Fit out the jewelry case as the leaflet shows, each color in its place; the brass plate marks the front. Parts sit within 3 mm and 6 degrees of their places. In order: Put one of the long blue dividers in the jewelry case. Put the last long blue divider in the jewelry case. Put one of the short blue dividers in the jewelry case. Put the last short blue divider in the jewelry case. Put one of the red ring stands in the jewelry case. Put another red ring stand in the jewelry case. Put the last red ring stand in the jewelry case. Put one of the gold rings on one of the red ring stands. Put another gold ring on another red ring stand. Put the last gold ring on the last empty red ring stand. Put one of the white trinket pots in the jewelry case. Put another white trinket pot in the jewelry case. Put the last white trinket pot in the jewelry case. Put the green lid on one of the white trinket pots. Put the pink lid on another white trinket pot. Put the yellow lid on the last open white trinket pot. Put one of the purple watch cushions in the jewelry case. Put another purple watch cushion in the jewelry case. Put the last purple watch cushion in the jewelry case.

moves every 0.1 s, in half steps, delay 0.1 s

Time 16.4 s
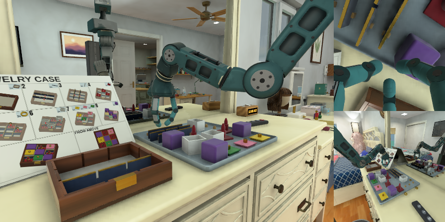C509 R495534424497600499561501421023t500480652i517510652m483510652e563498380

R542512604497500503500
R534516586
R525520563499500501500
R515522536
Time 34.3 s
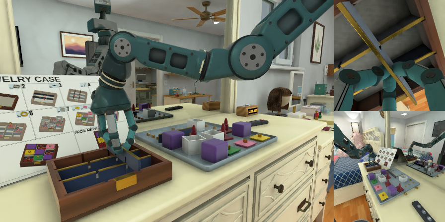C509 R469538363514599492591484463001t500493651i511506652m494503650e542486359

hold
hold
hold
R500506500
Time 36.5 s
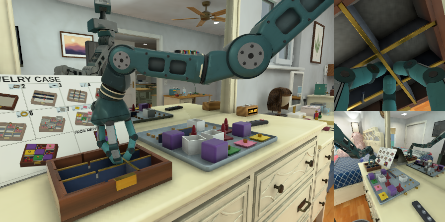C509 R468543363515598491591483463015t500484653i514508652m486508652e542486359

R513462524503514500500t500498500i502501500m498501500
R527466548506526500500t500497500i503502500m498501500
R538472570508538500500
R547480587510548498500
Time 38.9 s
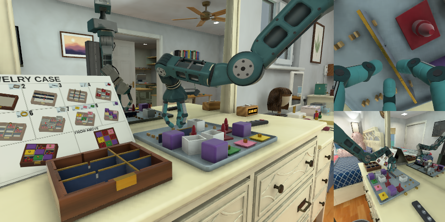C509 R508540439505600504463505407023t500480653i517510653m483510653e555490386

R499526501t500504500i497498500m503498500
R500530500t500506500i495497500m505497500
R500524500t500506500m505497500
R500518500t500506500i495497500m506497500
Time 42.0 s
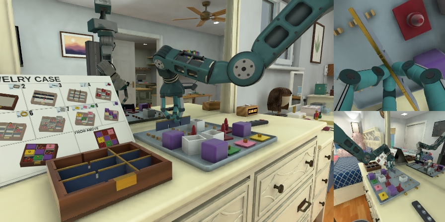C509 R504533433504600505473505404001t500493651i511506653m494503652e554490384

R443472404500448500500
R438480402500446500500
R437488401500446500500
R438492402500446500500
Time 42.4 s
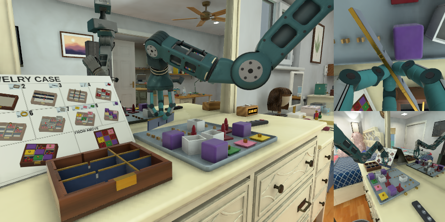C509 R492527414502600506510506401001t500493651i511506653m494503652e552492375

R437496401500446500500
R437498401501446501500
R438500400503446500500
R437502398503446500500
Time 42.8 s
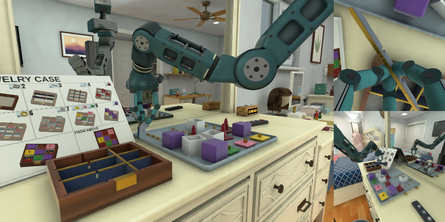C509 R479527393500600507547507412001t500493651i511506653m494503652e549492366

R436502400503448500500
R437504398503448500500
R437506401501450501500
R441512405501454501500
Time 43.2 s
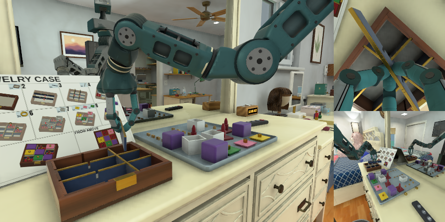C509 R464527369497600510580508440001t500493651i511506653m494503652e543487355

R449514418503460500500
R457518432501468499500
R471520455500478500500
R484520476499488501500
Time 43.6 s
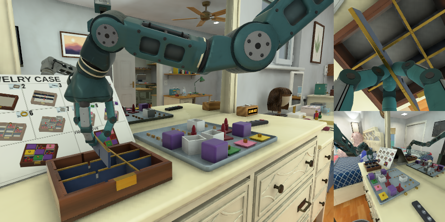C509 R455531354496599510592508461001t500493651i511506653m494503652e538481349

R494516492
hold
hold
hold
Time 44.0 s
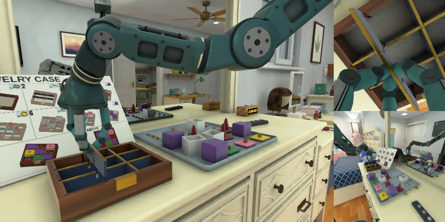C509 R454533353495599510592508462001t500493651i511506653m494503652e538481349

R500504500503500497500
R500506500507500496500
R499504499507500496500
R499504499
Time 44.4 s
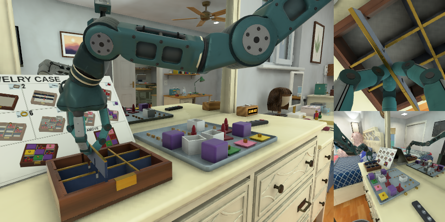C509 R454534353497599513592507463001t500493651i511506653m494503652e537480348

R500502500
hold
hold
hold
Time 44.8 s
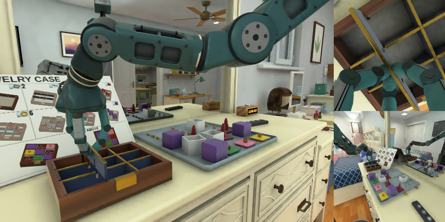C509 R454534353498599514592507463001t500493651i511506653m494503652e537479348

hold
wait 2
R503504500
R503506500
R501508499499500499500
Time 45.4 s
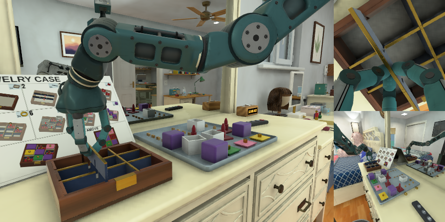C509 R454535353498599514592507463001t500493651i511506653m494503652e537479348

R500508500
R500508500
R500508500
R503504497
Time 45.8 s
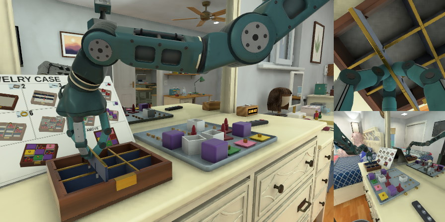C509 R454537353498599513593506463001t500493651i511506653m494503652e537479348

R503502497
R501504499499500499500
R500506500497500497500
R499506501494500497500
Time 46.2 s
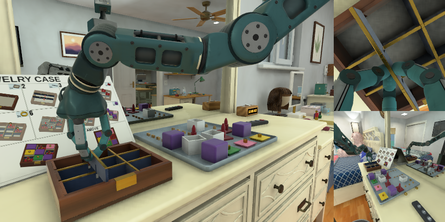C509 R454538353499599512593506463001t500493651i511506653m494503651e537479348

R500506503494500497500
hold
hold
hold
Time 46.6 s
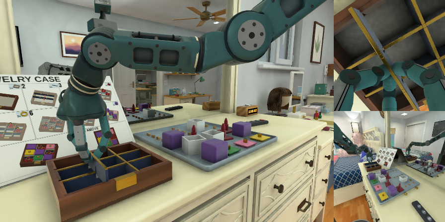C509 R454539353501600509593503462001t500493651i511506653m494503652e536478349

R500506500
R500514500501500499500
R500518500
R501520499
R500520500
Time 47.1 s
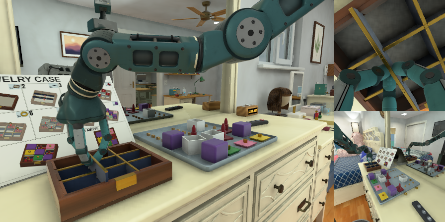C509 R454541353501599510593503462001t500493651i511506653m494503652e535477349

R501520499
R501516499
R500512500i478487485
R501508499
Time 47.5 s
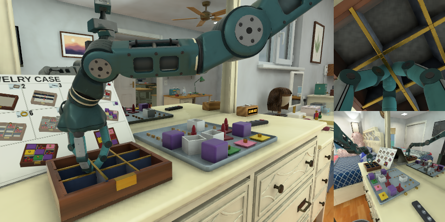C509 R454545353501599510593503462001t500493651i511506653m494503651e534476348

R500504500
R500502500
hold
hold
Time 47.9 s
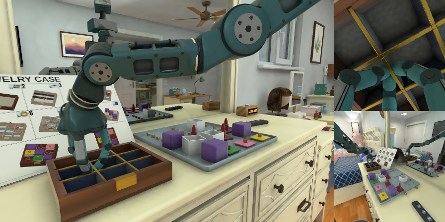C509 R454546353501599510593503462001t500494651i511506653m494503651e534475348

R501500501t500511493i480488487m516491488
R501498501t500503497i489493493m507496495
R500496500t500494500i499499498m496502499
R500492500t500491501i503502499m492505501
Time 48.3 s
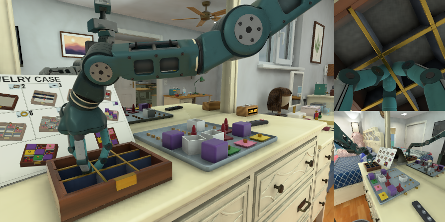C509 R454546353501599510593503462002t500492651i511507653m494504651e534476349

R500482500t500491502m491505501
R504470501i502501500m492505502
R510456510500502500500t500499501m497502501
R523448522500504500500t500497500i503502500m497502500
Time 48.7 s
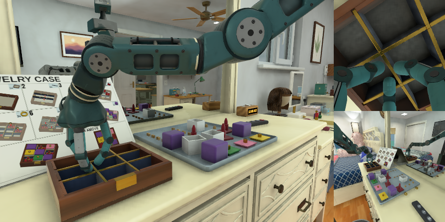C509 R454541353501599510593503462017t500483652i514508652m485509652e535477349

R545450546499508501500t500496500i504503500m497502500
R571456568497510500500t500496500
R587466583497514500500
R593474588497516500500
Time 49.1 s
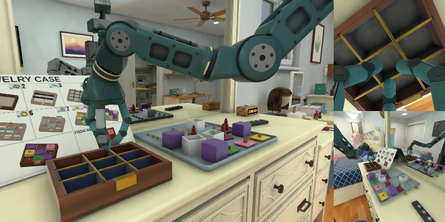C509 R465531364500600509590504457025t500479653i518510652m482510652e544487353

R595482591499520499500
R595488591499522499500
R593492591500522500500
R594494593499524501500
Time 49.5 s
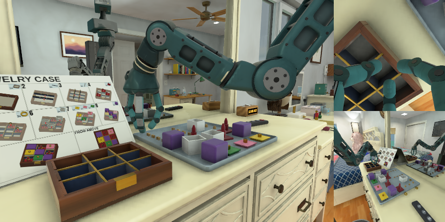C509 R485527382500600507583504445026t500479653i518511652m481511652e557498361

R594496593497526500500
R594498593497526500500
R594498593499528499500
R594500593499530499500
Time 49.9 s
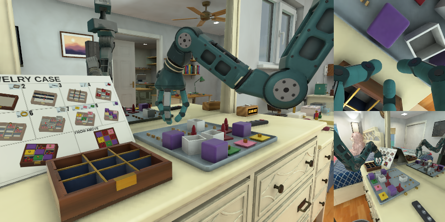C509 R507527404500600505570503428026t500479653i518511652m481511652e572504369

R593500591500532500500
R593502588499532501500
R593502588499532501500
R593502591499534499500
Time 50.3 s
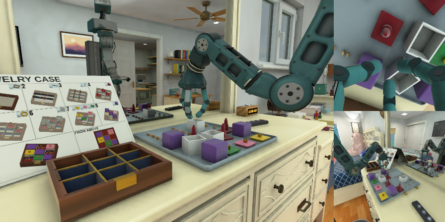C509 R524527420499600503554503416026t500479653i518511652m481511652e578506372

R591502590499534499500
R591504590500532500500
R591506590500532500500
R591508590499532499500
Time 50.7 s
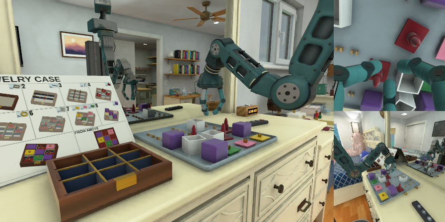C509 R543527439500600502533502405026t500479653i518511652m481511652e584506378

R588510584499530499500
R580512576500526500500
R562514562500520500500
R548518546500514500500
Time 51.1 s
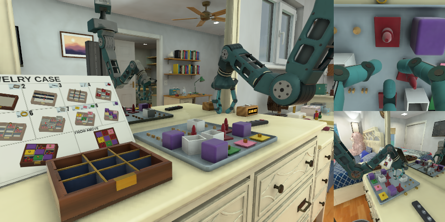C509 R560530456499600500513500401026t500479653i518511652m481511652e588505386

R527518526501508499500
R512518511501504499500
hold
R500504500
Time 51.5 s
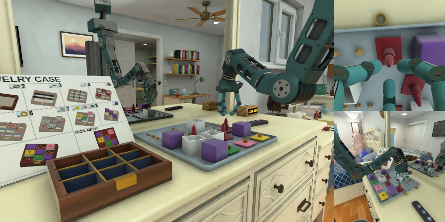C509 R566533461500600500507500400026t500479653i518511652m481511652e590504388

hold
hold
R497520500
R497540500
R499546499
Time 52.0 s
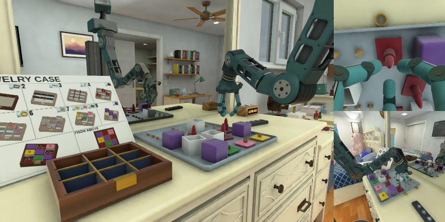C509 R565535461500600500507500400026t500479653i518511652m481511652e590504388

R499538499t500503500i498499500m502499500
R500526500t500505500i496498500m504497500
R500514500t500505500
Rt500505500i496498500m505497500
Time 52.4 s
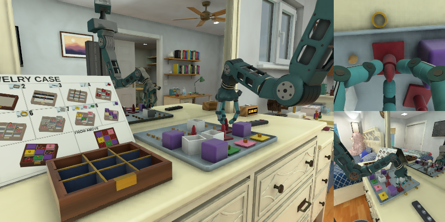C509 R565543461500600500507500400022t500482653i517510652m483510653e591505385

Rt500505500i496498500m505497500
Rt500505500i496498500m505497500
Rt500502499i498499499m502499499
Rt500506496i492496495m508496495
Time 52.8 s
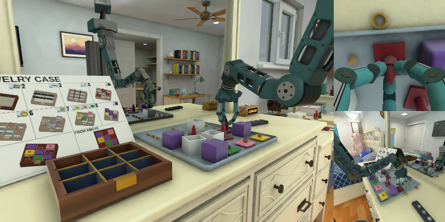C509 R565543461500600500507500400013t500486653i514508653m487507654e591505385

Rt500511494i486492492m514492491
Rt500513493i484491490m517490489
R500490500m516491490
R499476499
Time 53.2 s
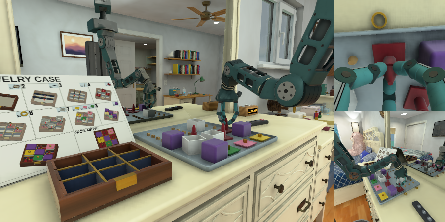C509 R565544461500600500507500400010t500487652i513507652m488507652e591505385

R494454494
R486436486
R467428468
R446430446
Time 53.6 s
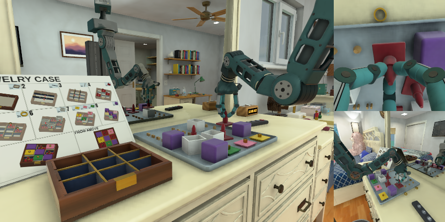C509 R563533459500600500507500400010t500488652i513507652m488507652e590505387

R426440427
R416452414
R409466407499498499500
R407476406499496499500
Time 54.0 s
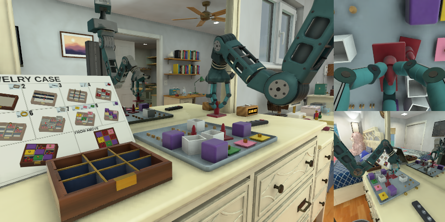C509 R546521441500600501508501400010t500488652i513507652m488507652e581504383

R407486406500496500500
R407490406499496501500
R407494406497496500500
R406496407497496500500
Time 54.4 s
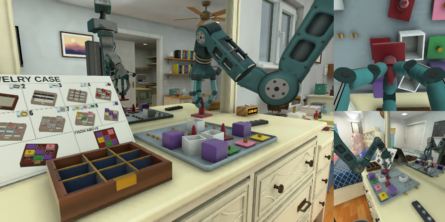C509 R529518424500600501510501401010t500488652i513507652m488507652e574503378

R406500407
R406502405500498500500
R407502406
R407502406
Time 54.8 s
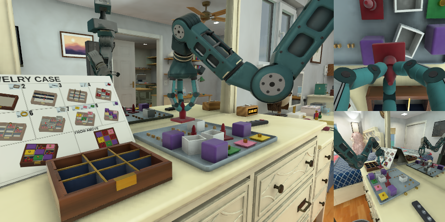C509 R507519401501600501512501401010t500488652i513507652m488507652e561499369

R407504406
R409506407499502501500
R413508411499504501500
R420512418499506501500
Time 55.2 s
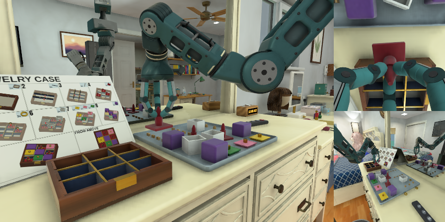C509 R490520384501600501511501401010t500487652i512507652m488507652e551494363

R433516431499506501500
R449518449
R470518471499502501500
R486516486
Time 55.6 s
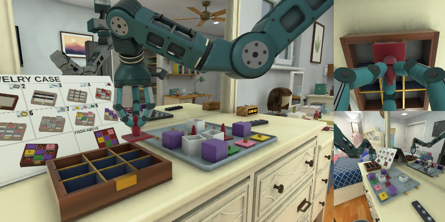C509 R477523371501600501508501400010t500487652i512507652m488507652e542485356

R496510496500502503500
hold
hold
hold
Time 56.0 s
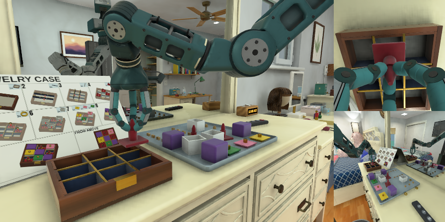C509 R476525370500600501507501400010t500487652i512507652m488507652e541485355

R501510501497498500500
R503522503494498500500
R503528503
R500530503
R500526500
